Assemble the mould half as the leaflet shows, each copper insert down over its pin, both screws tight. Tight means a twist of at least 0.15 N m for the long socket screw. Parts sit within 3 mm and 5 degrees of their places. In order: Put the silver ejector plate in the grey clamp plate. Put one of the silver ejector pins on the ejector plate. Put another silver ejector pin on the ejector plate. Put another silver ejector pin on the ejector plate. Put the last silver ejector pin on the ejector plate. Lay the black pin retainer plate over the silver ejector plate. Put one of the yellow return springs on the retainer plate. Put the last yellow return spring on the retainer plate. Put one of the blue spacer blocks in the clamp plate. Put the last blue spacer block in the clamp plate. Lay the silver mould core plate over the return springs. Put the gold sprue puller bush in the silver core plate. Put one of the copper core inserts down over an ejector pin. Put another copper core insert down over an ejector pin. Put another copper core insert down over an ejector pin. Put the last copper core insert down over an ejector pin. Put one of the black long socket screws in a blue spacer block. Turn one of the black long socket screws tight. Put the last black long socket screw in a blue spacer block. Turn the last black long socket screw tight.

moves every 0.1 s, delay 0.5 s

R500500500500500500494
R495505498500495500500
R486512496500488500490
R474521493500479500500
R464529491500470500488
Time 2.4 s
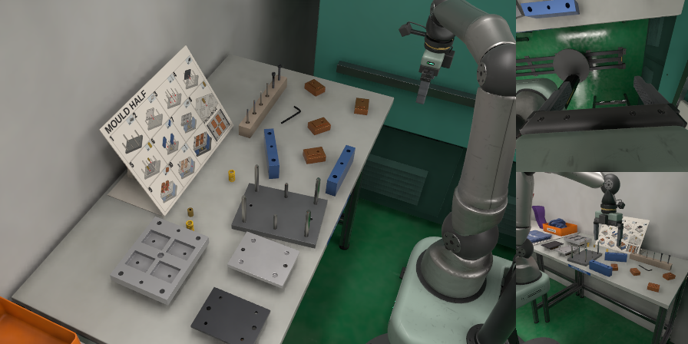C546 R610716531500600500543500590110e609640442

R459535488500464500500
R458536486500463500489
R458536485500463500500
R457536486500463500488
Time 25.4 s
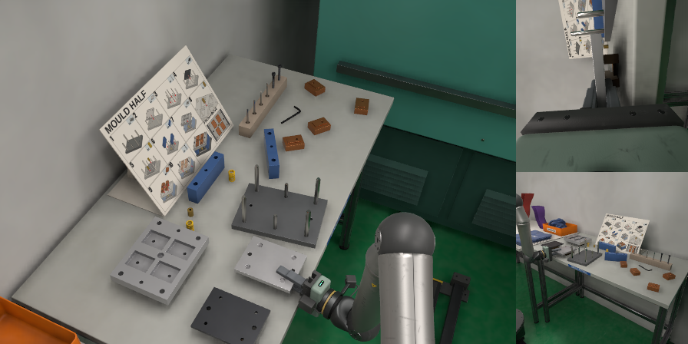C546 R509775428421500561500600500012e560685383

R500458504502500501500
R500445508e503465472
R500442509
R500443508
R499445505
R498447500503498503500
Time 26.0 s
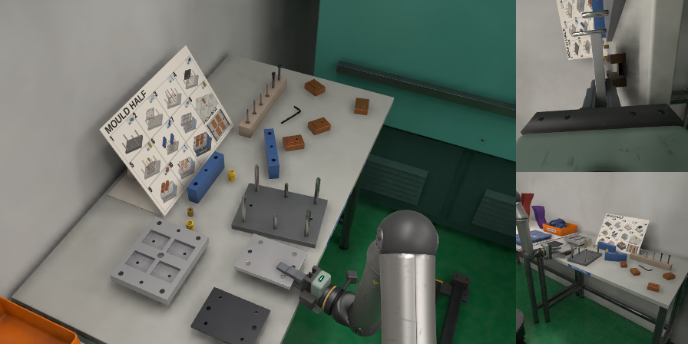C546 R509770429421504561503600497012e559680380

R490458484503490503500
R481472469503481502500
R477484460502477502500
R477490456502476503500
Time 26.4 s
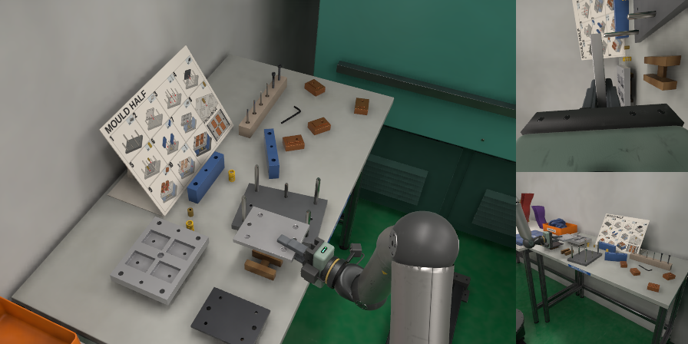C546 R509744433421503561502600498012e558659360

R477494455501475503500
R477495456501475503500
R477495458501475504500
R479495463500477504500
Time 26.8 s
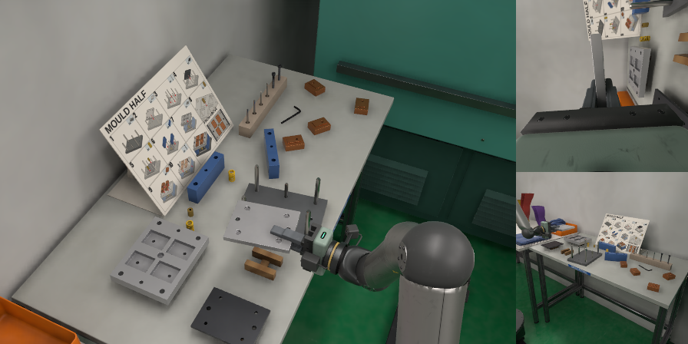C546 R502732421408503539503600499012e558652351

R484496472500482503500
R490496480501488503500e500506507
R495496490500494504500
hold
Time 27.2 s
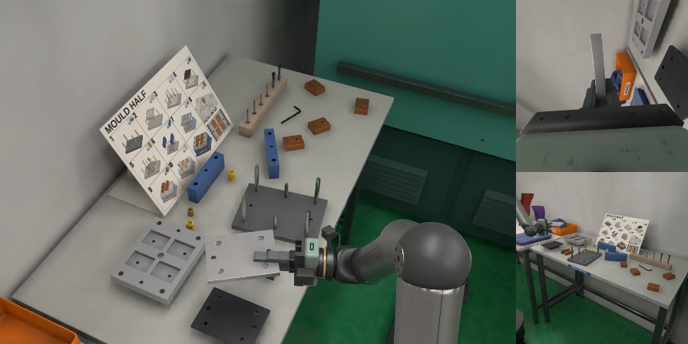C546 R492730401400503500503600500012e556653352

R500497500500500503500
R500497500500500504500
hold
R501497500500500504500
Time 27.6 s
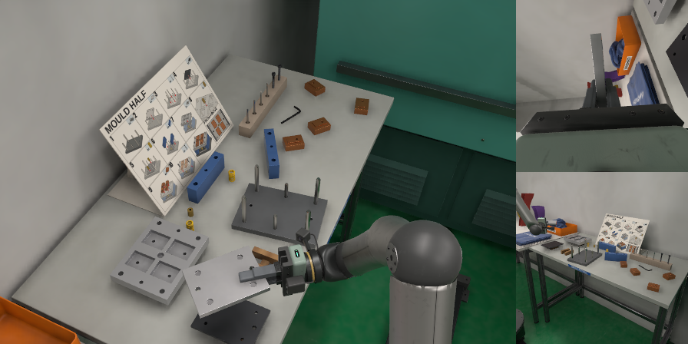C546 R487730392402503480503600500012e555654353

R501497499500500504500
hold
B500499500
B500497500
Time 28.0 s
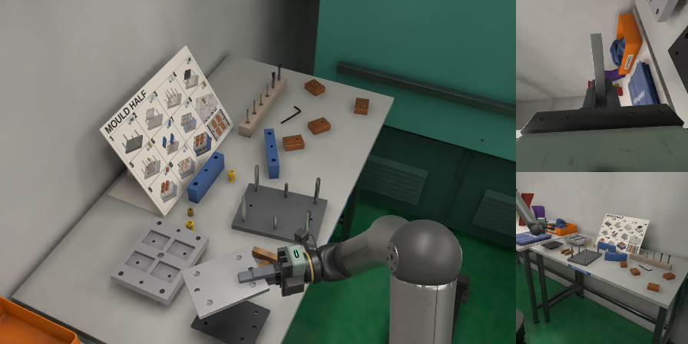C546 R487730392402502480502600500012e555654354

B500492500
B500486500
R500497501499500504500 B500480500
B500475500
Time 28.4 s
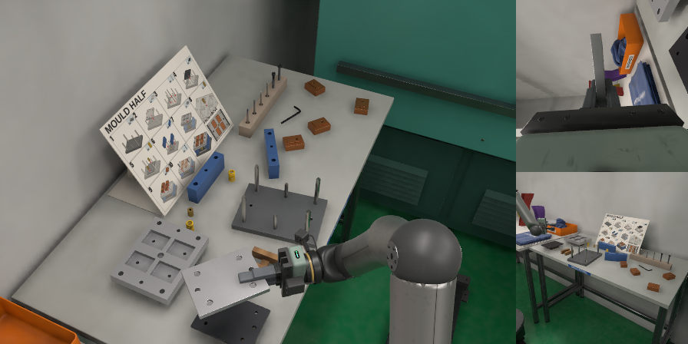C546 R487730392402501480501600501012e555654354

R501497500500500503500 B500470500
B500465500
B500460500
B500455500
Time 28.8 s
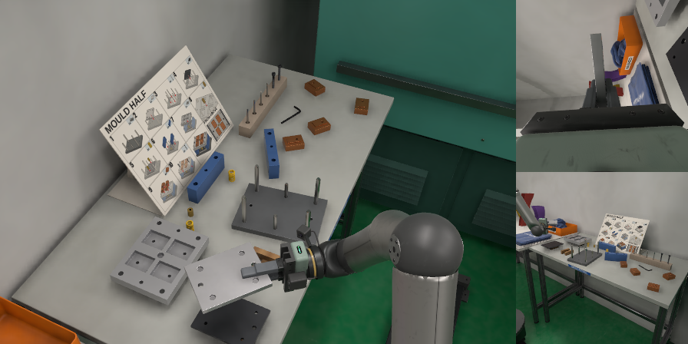C546 R489730397402500480500600500012e557655360

B500451500
B500447500
B500444500
B500440500
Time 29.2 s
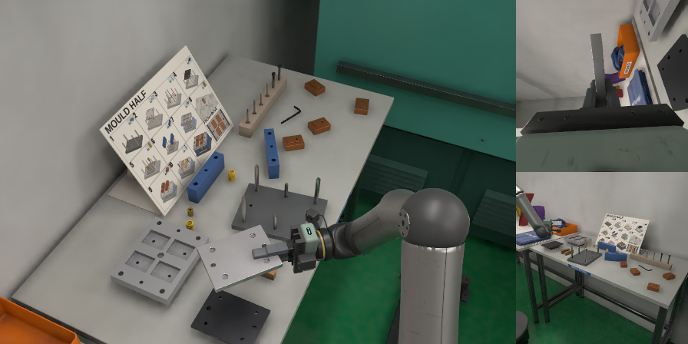C546 R495730409402500480500600500012e562655369

B500437500
B500434500
B500432500
B500430500
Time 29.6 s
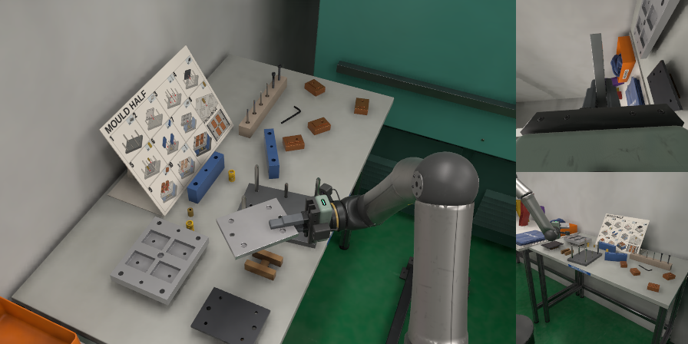C546 R505730429402500480500600500012e571655389

B500429500
B500428501
B500427501
B500427500
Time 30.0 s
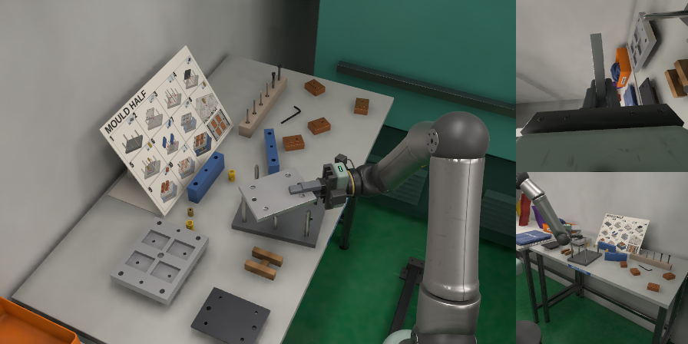C546 R517730455402500480500600500012e583655414

B500428500
B500429500
B500430500
B500431500
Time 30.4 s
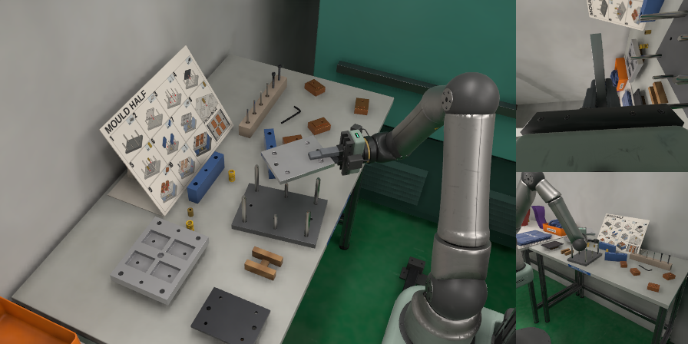C546 R533730487402500479500600500012e600655449

B500434500
B500437500
B500439500
B500442500
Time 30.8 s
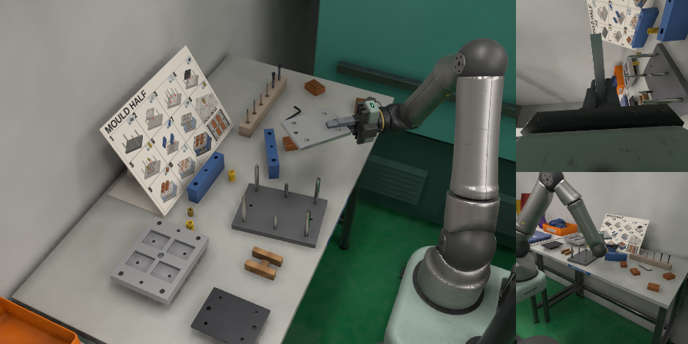C546 R545730512402500479500600500012e611655471

B500446500
B500450500
B500454500
B499459500
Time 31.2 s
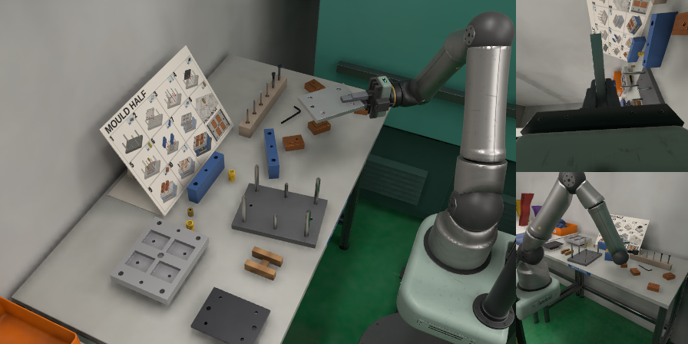C546 R559730541402500479500600500012e626655504

B499464500
B501469500
B501474500
B499479500
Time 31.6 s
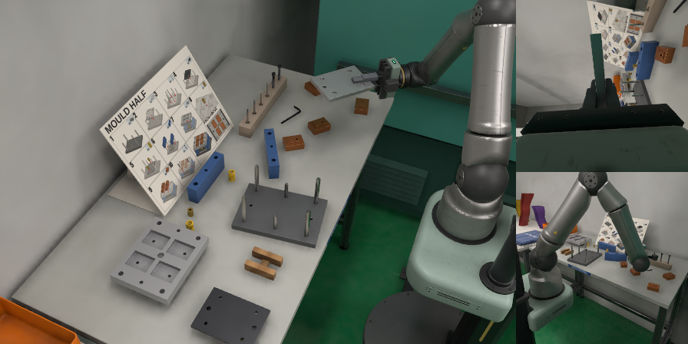C546 R567730560402500479500600500012e634655520

B499485500
B500490500
hold
R500496499
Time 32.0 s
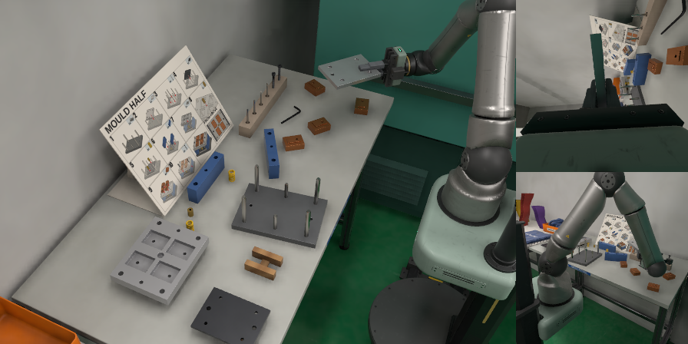C546 R574730575402501479500600500012e642655537

hold
hold
hold
R494500489500497503500
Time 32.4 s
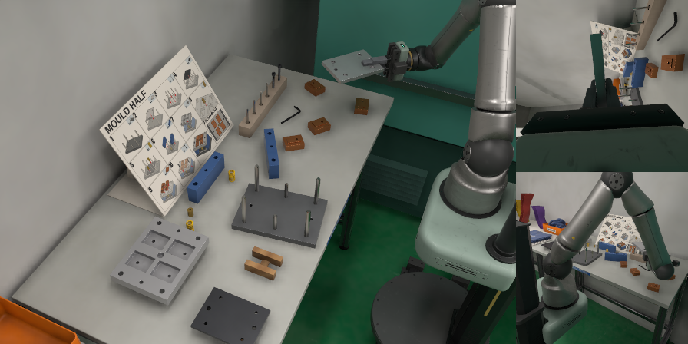C546 R577730579402500479500600500012e645655541

R486503477500494503500
R477506464500491503500
R472508458500489503500
R469509456499487503500
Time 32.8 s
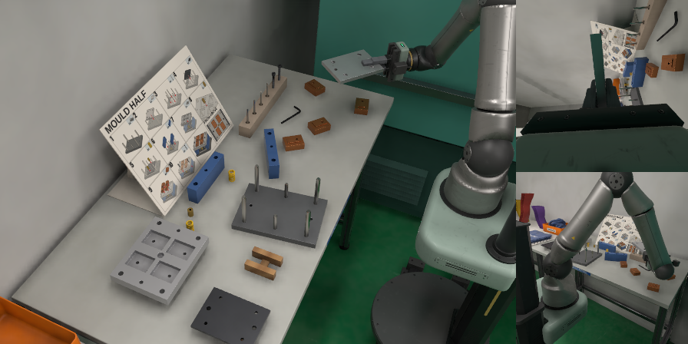C546 R577730578402500479500600500012e644655541

R468509457499487503500
R468509457499488503500
R468509457499488503500
R470509457499488503500
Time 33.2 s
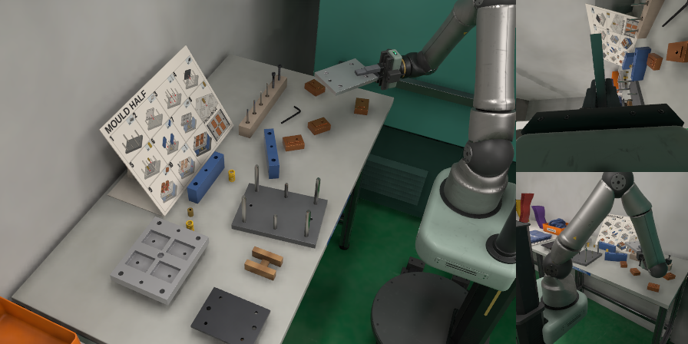C546 R567734565405501467500600501012e640655542

R471508456499489503500
R473507454499489503500
R475508453499489503500
R476508452499489503500
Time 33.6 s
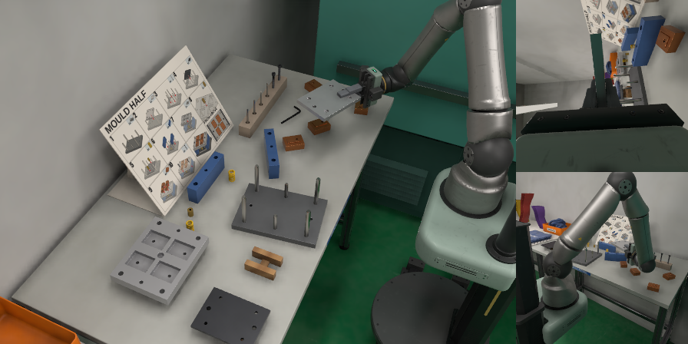C546 R555739548412501452500600501012e633657544

R478508452499489502500
R479507451498488502500
R479507451498488503500
R478508453498489503500
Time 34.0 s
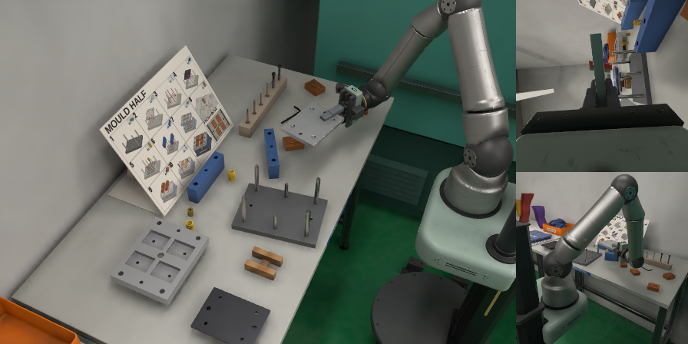C546 R542744528422501437500600501012e623661546

R476509455498489502500
R475512457498489502500
R477516461498490502500
R486519475498493502500
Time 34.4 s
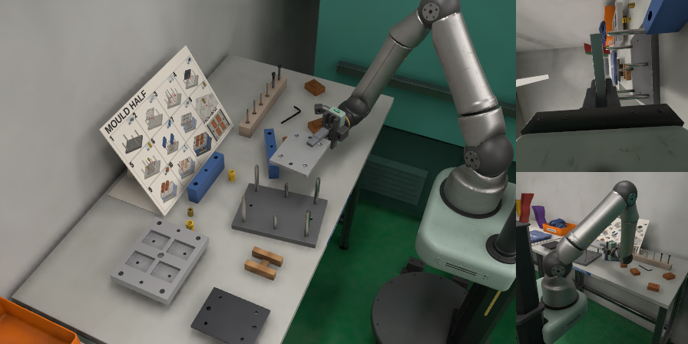C546 R530750504436501423500600502012e608667545

R495518490
R499510499
R500501500
hold
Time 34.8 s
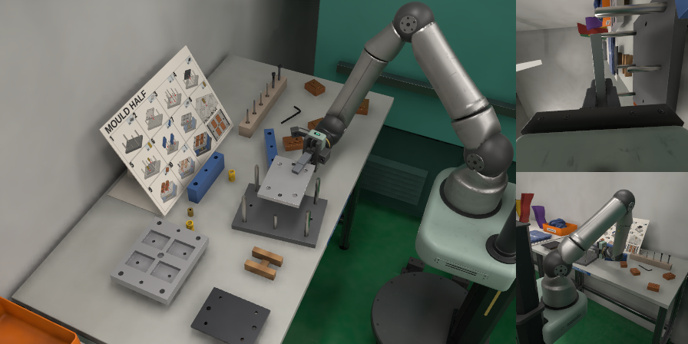C546 R521756487448502415500600502012e597674544

R501496500497500501500
R501496500496500501500
hold
R500497500
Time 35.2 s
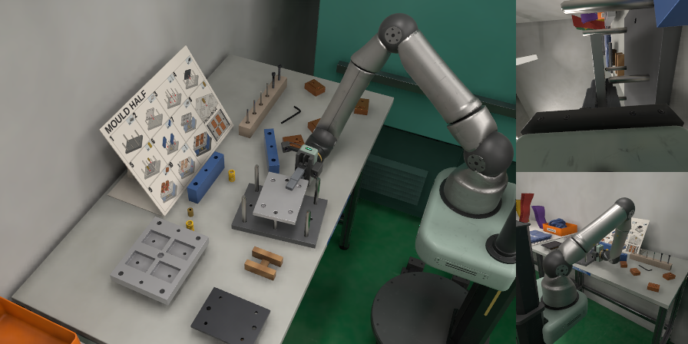C546 R518763483451502413499600502012e589682545

R500498501497500502500
R501499502
R501501502
R501502500
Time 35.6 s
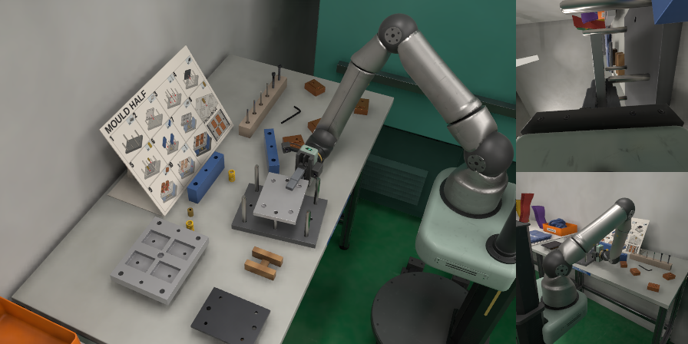C546 R518763483451501413500600501012e588682545

R500502499497499501500
R501502499
R501502500
R501503500498500502500
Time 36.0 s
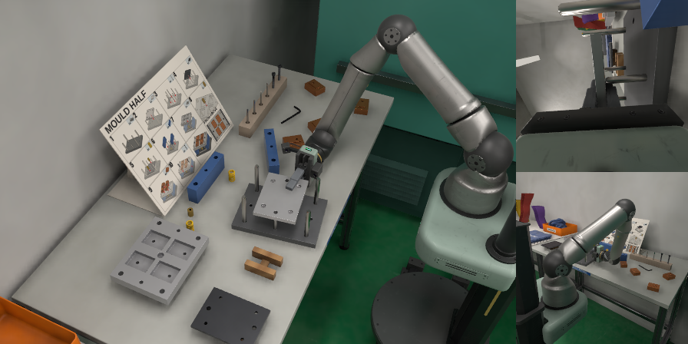C546 R518764483451500413500600501012e588683546

R501502500
R501500500
hold
hold
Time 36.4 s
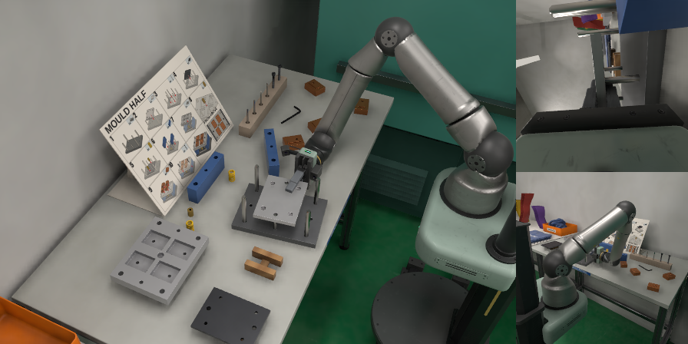C546 R518766483452500413501600500012e587686547

hold
R501498499500500500538
R502498501
R506498509
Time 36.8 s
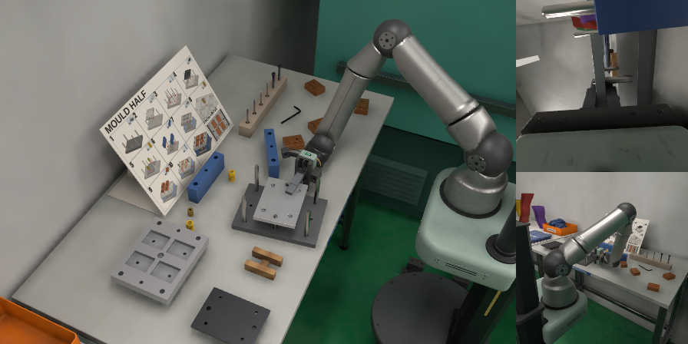C546 R518768483451500413500600500012e586687547

R510499518
R514498526
R516498530
R515499529
R514500526
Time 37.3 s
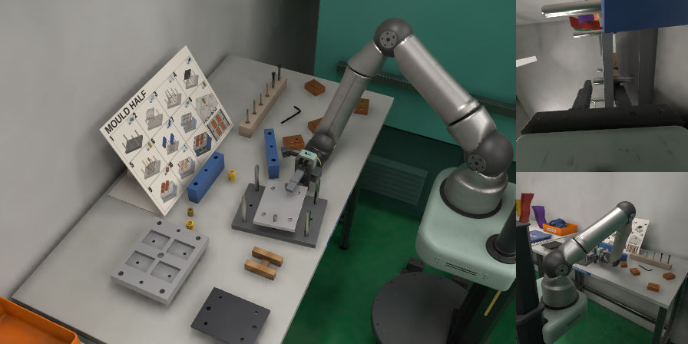C546 R518768483451502413501600502051e586686547

R509500515
hold
hold
hold
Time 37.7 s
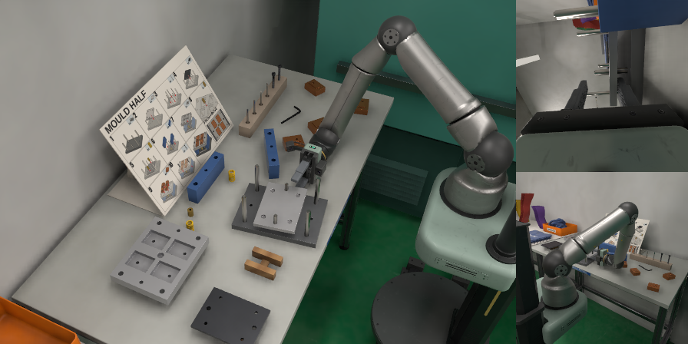C546 R524768493452500413500600500051e592686551

hold
hold
R499500500
hold
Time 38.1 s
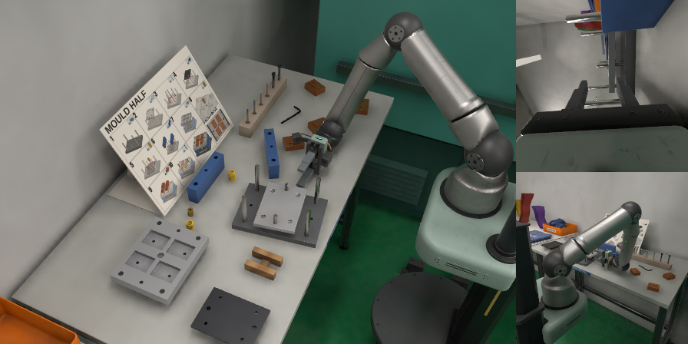C546 R527767499451500413500600500050e594685552

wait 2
R499491498
R497482495
R493481487
R489486480
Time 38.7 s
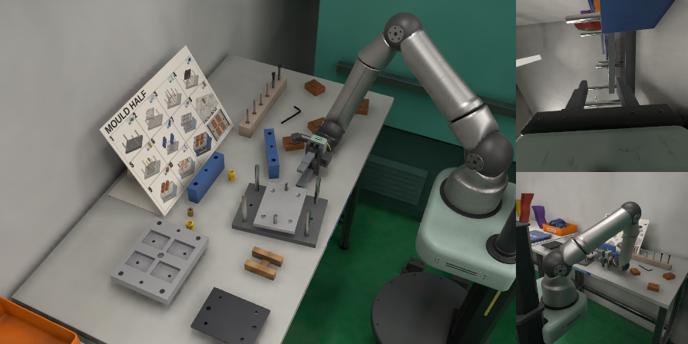C546 R527768498451500413500600500050e594685552

R490496482
R494505489
R497511496
R500512498
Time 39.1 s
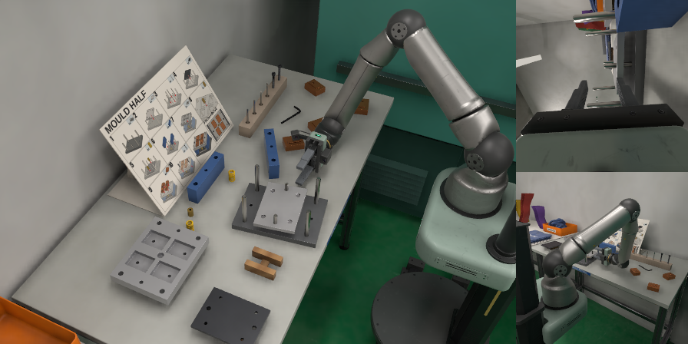C546 R525762496451501413500600500050e595681549

R500513500
R500515500
R500507500
R501501500
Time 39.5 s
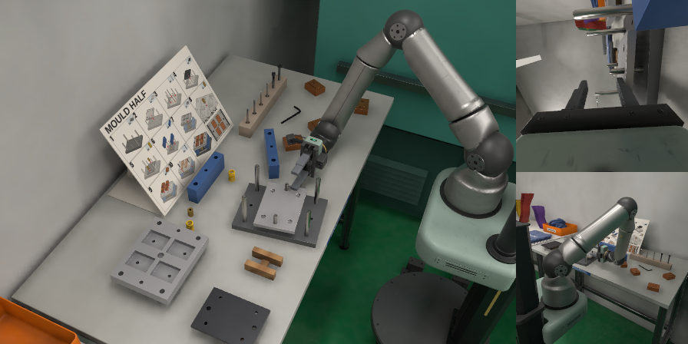C546 R522762490452500413500600500050e592681548

hold
hold
R503492506
R506482514501500500500
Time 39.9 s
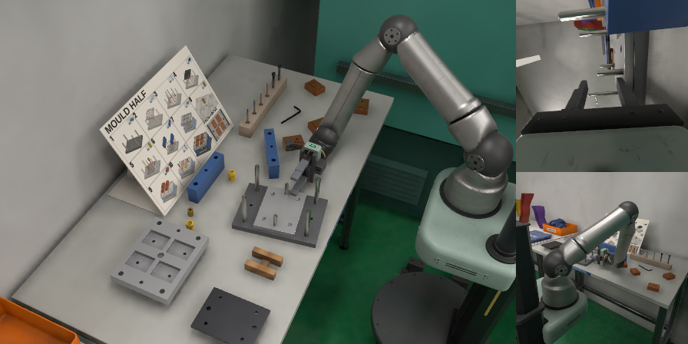C546 R522767490452500413500600500050e590685549

R505472520503500499500
R501468525507499496495
R494478539515499492500
R489492554521499489496
R487499561524499488500
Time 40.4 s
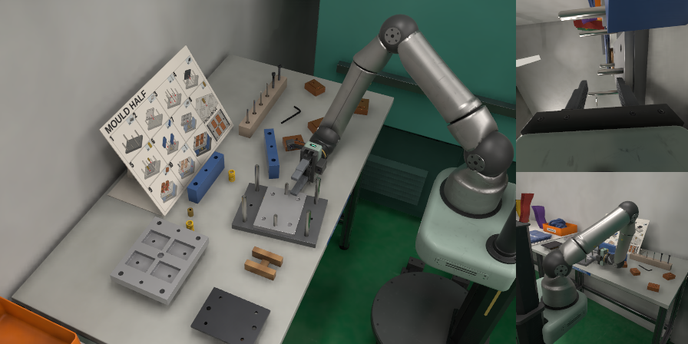C546 R523764492451501413500600500050e593682549

R487500562525499488496
R487500563525499487500
R487500564525500487496
R487499564525500488500
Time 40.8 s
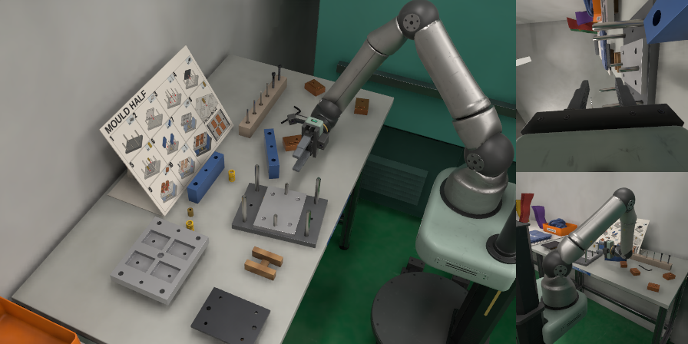C546 R522754507453520414509598517041e600668541

R488499564525499488495
R488499565525499487500
R488499565525499487496
R488498566526499487500
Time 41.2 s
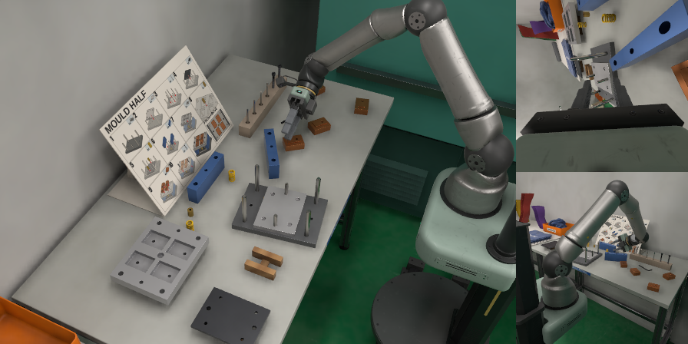C546 R517754535462558428526582552033e598665536

R488498565526499487497
R489499563524499488500
R490502558522499489500
R493511538515499492500
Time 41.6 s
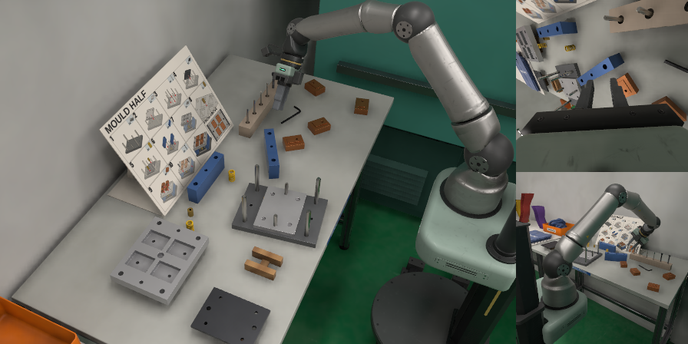C546 R513753560475583451537555575028e592669535

R496518516507500496500
R499514505503500499500
hold
hold
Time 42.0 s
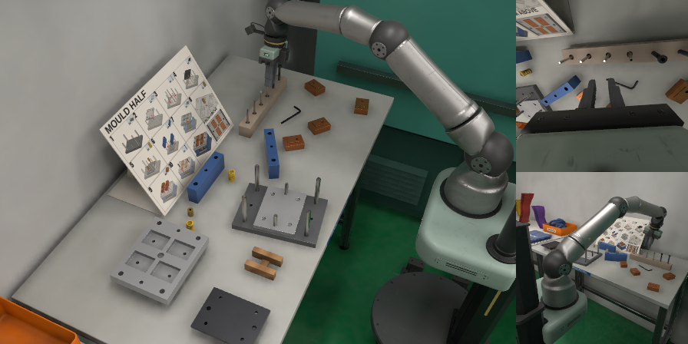C546 R508751589493599486543516589021e579684537

hold
hold
hold
R501508501
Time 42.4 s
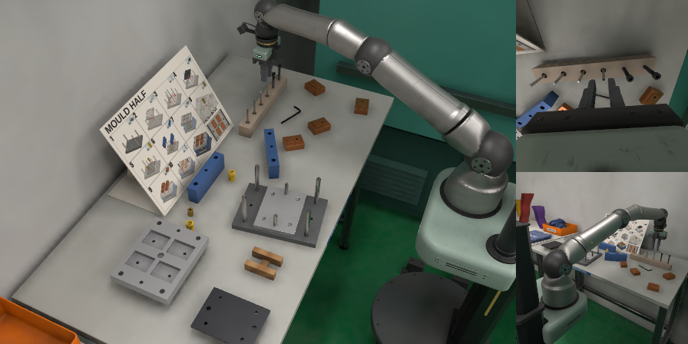C546 R506756599500600500544500590021e574696540

R503516501
R502521501
R501521500
R500520500
R500516500
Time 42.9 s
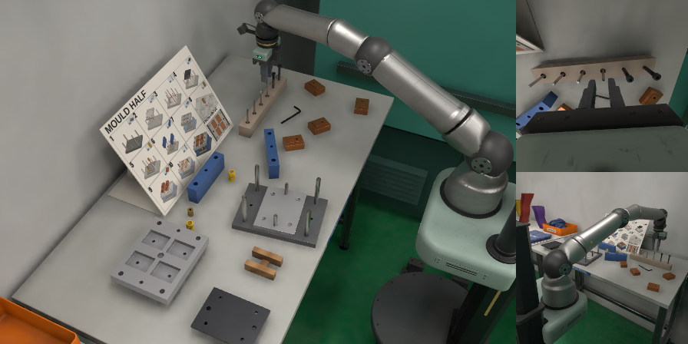C546 R506756599500600501543499590021e574695539

R500510500
R500504500500500500479
hold
hold
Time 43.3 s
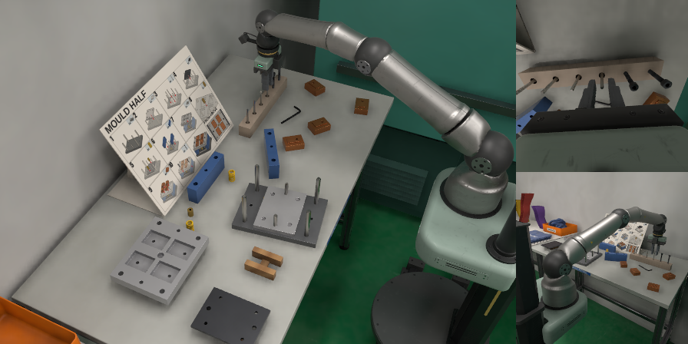C546 R507765600500600500543500590021e574696540

hold
R500498500
R500488500
R500476500
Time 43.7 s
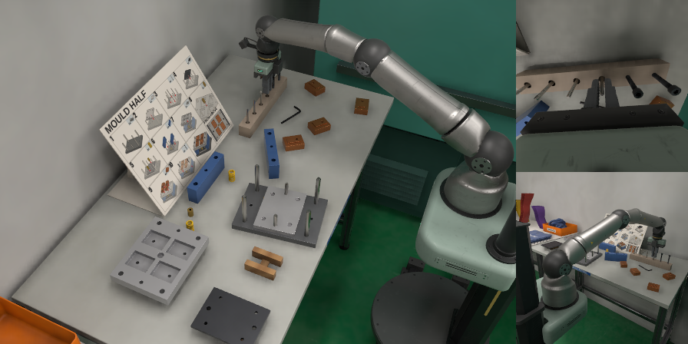C546 R507769600500600500543500590005e573697540

R500465499
R500459495
R502459479
R503464460
R505478444e511449457
